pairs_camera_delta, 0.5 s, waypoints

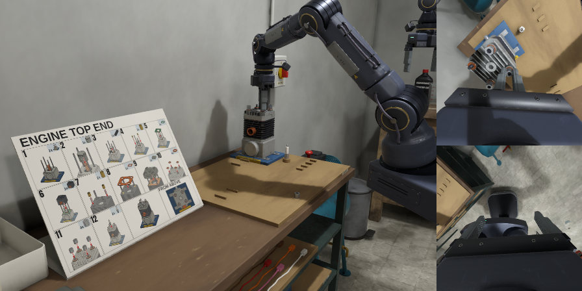R 726 -276 1309, 0 96 27, 96 -8 28, 110. L 164 -144 1350, -1 96 27, 19 27 -94, 13. Base. Camera 1298, 0 -96 -27

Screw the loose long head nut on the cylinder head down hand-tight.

R: rotation rx=+0.0 ry=+0.0 rz=+0.0 | L: position x=+0 y=+0 z=+0 rotation rx=+0.0 ry=+13.6 rz=+3.8 grip=-13 | base forward=+0 left=+0 turn_left=+0.0
